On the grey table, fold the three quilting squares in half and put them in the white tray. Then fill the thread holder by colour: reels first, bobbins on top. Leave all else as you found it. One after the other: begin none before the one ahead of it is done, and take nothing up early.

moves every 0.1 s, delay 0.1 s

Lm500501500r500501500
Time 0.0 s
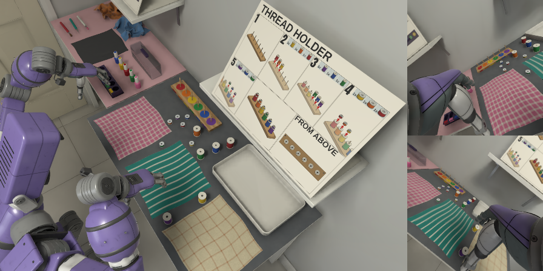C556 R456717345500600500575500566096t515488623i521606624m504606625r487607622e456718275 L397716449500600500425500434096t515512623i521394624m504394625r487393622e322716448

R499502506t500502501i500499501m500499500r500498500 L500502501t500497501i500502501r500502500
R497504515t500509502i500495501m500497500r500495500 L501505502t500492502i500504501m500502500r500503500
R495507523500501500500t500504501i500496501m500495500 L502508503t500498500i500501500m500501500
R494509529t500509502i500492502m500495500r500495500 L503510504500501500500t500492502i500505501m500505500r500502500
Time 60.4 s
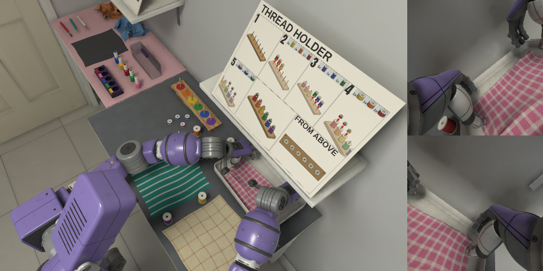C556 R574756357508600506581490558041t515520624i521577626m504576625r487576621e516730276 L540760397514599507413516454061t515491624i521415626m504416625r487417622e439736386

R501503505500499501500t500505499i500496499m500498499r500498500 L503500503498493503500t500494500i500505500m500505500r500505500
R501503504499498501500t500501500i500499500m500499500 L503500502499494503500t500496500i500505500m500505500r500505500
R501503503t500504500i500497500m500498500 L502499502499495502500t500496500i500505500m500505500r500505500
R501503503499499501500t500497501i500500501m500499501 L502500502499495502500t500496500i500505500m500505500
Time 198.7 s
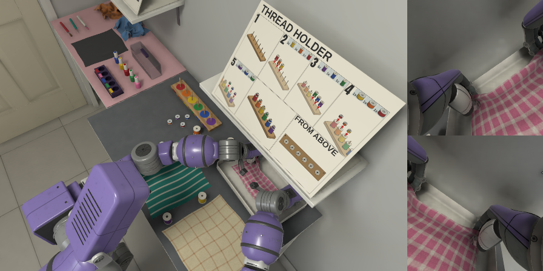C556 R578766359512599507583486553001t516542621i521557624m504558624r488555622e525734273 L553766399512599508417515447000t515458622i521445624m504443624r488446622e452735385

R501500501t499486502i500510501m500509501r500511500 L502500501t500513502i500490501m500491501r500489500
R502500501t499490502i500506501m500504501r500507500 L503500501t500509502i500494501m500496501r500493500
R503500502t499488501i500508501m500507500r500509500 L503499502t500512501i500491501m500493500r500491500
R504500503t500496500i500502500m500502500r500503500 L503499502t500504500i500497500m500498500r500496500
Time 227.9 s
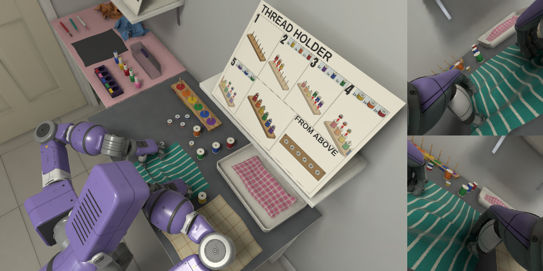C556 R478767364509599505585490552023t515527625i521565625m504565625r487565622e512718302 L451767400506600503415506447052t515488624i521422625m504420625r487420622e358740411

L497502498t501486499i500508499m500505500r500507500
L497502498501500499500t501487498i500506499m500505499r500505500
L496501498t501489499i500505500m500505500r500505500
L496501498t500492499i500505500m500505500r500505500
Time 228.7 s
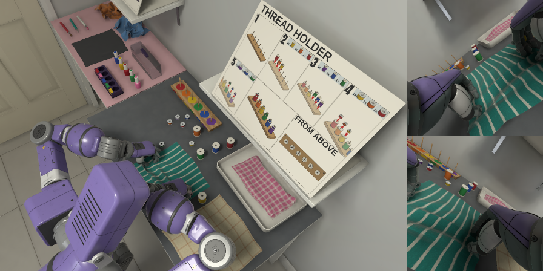C556 R478767364509599505585490552023t515528624i521565625m504565625r487565622e512718302 L448768399507600504415508448017t516468622i521438624m504433624r487435622e355739410

Li500491502m500496501
Rt499493502
Lt500505501
Lt500505501
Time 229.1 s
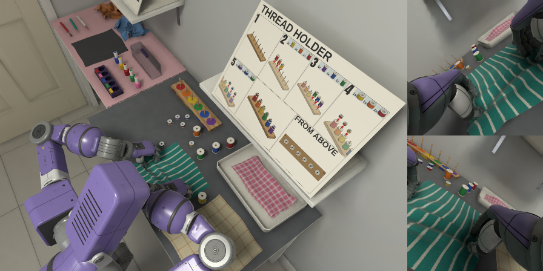C556 R478767364509599505585490552022t515528625i521565625m504565625r487565622e512718302 L448768399507600504415508448026t515472624i521431626m504431625r487431622e355739410

Lt500505501
R500500500 L500500500t500505501
Rt500493501 Lt500505501
Rt500494500 Lt500505501
hold
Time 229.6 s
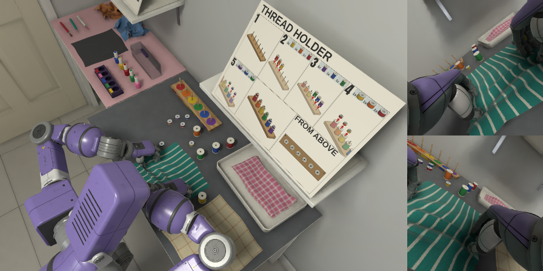C556 R478767364509599505585490552025t515525626i521565625m504565625r487565622e512718302 L448767399507600504415508448029t515475624i521431626m504431625r487430622e355739410

Rt500497500
Rt500499500 Lt499504501
R500501500 L500502500500500501500
Rt500500499 L500503499499500502500t499503501i500501500m500501500r500501499
R500502500t500501500 L500504499
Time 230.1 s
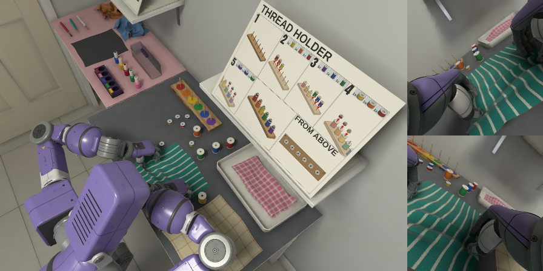C556 R478767364509599505585490552026t515525625i521565625m504565625r487565622e512718302 L448767399506600504415507448030t515475625i521431626m504431625r487430622e355739410

R499502500t500501500 Lt500502501i500502500
R499502499500500501500t500502500 L501504501t501497500i500503500m500501500r500505500
R500503499t500502500 Lt501499500i500502500r501500500
L502504501t501496499i500502500r500504500
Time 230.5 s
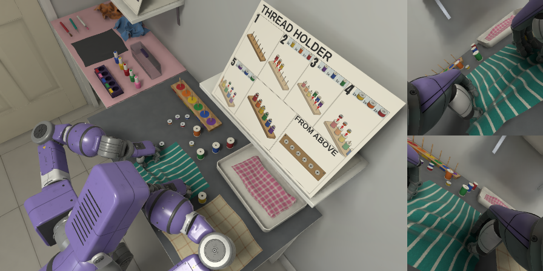C556 R477767363508600505585490552024t515527625i521565625m504565625r487565622e512718302 L448767399505600503415506447027t515474625i521433626m504432625r487433621e356739410

R500503500t500501500 L503504502t500497499r500500501
R500504500 L503504502t501495499i500502500m500501500r500504500
Rt500501500 L504503503t501490498i500504499m500502499r500504500
R501504500499500500500 L504503503501500499500t502483496i500507498m500503499
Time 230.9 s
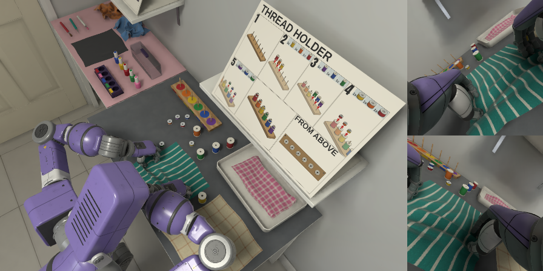C556 R477767363508600505585491552022t515528624i521565625m504565625r487565622e512718302 L449767399504600503415505448027t514476625i521435626m504433625r487435622e357739411

L504503503t502482496i500508498m500504499r500502500
R502504501 L504502503t501489497i500505498r500501500
R503504501500500500500 L504501503500500499500t499509503i500494502m500500501r500496500
R503504501 L505501503t498513503i500492502
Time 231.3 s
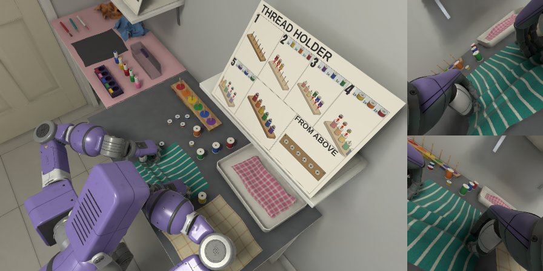C556 R477767363507600505585491552022t515528624i521565625m504565625r487565622e512718302 L450768400505600503415506448005t516460621i521442624m504437624r487439622e358740411

R503504501 L505500503t499514503
R503504501500500500500 L504501502501500500500t498513502i500499500
R503504501t500503499 L503502502t499511502
R503504501t500504499 L503502502
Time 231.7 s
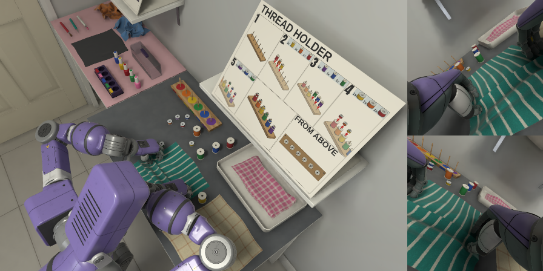C556 R478767363507600505585492552024t515526625i521565625m504565625r487565622e513718301 L452768401506600504415507448018t516468624i521434626m504436625r487435622e359740412

R503504502t499505499 L502503502500500500500t499508502
Rt499507499 L501503501
hold
Rt500509499 Lt498505501
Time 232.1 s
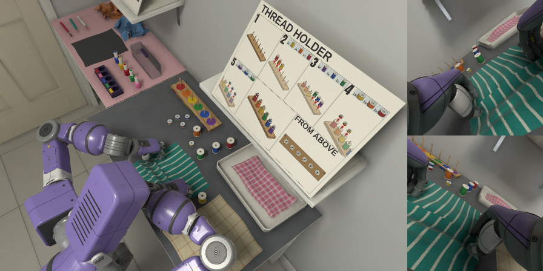C556 R478767364506600505585492552026t515524625i521565625m504565625r487565622e513719301 L453767402507600504415508448022t515473625i521435626m504436625r487435622e360740412

Rt500510499
Lt498504500
Rt500511498
Rr500499500 Lt499502500i500501500m500501500r500501500
R502504500t501508499i500499500m500499500r500495500 Lt500497500i500502500r500505500
R501504499t501509498i500496499m500498499r500495500 L499503500t501490498i500505499m500502499r500506500
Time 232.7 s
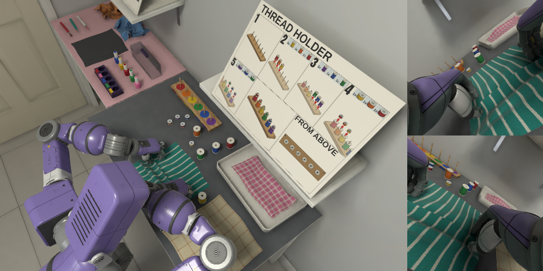C556 R478767364506600505585492552021t515529625i521565625m504565625r487565622e513719301 L453767402506600504415508448022t515473625i521436626m504436625r487435622e360740412

R499504499499500500500t500501500i500499500m500499500r500497500 L498503500t501485496i500507498m500503499r500505500
R499503499t501507498i500497499m500498499r500498500 L498503500t502479493i499510496m500506498r500503500
R499503499t501512497i500495499m500497499 L499501499500500500500r500502500
R499503499t502518494i500491497m500495498 L499500499t501492497r500502500
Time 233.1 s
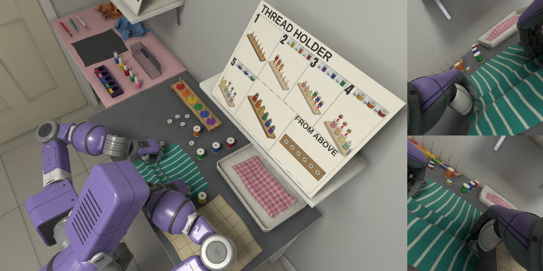C556 R478768363505600504585493552015t515533624i521562625m504563625r487560622e513719301 L452768401506600504415507448000t516457621i520444623m504441624r487441622e359740412

R499502500t502516495m500496499 Lt500494498i500505499
Rt499491503i500503502m500501502r500502500 Lt500495499i500505499
Rt499493503i500503502m500503502r500498500 Lt500497499i500504499r500502500
R501500500t499500500i500499500m500500501r500497500 L501500500t500499500i500503500m500500501
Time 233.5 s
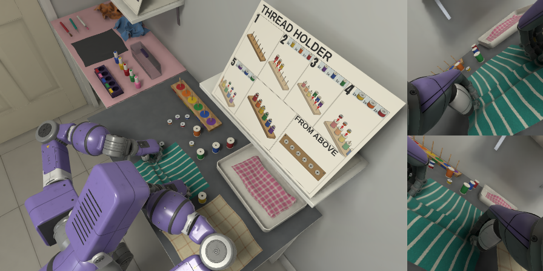C556 R477768363506600504585493552003t516541622i521559624m504560624r487560622e512719302 L452768401506600504415507448000t516457621i520443624m504443623r487443622e359740412

R502501501t500505499i500496499m500498499r500496500 L502500501t500502501i500502500
R503501501t500502499i500497499 L503500502t499504501i500501500m500499501r500501500
R504500502t500498501i499500500 L504500502t499504502r500501500
R504500503i500501501m500501501 L504500503t499504502i500499501
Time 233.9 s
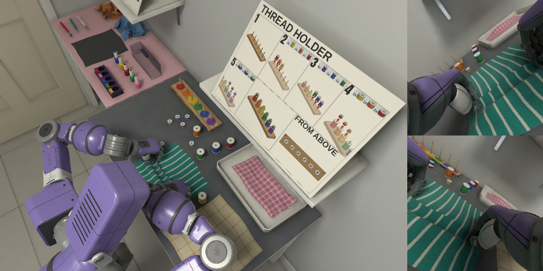C556 R478768363506600504585493552001t516542622i521557624m504559624r487556622e513719301 L453768402506600504415507448002t516460622i520444624m504442624r487445622e360740412

R504500503t500496502i500502501 L504500503t500503501
R504501502t499492502i500503501m500502501r500505500 L504501502m500500501r500501500
R504501502501500499500t500492501 L503502502t500501500
R503502501t500492501 L502502502500500499500r500501500
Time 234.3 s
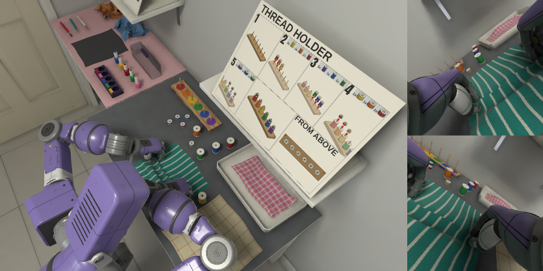C556 R480768364506600504585493552009t515536624i521559625m504561625r487559622e513719301 L455768403506600504415507448007t515464624i520443625m504442625r487446622e361741412

Li501499500
Rt499494501 L501502501t500499500
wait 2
Rt499493502i500502500m500501500r500502500
Rt499490502i500504500m500504500r500504500 L500502500t500499500i500499500m500499500r500499500
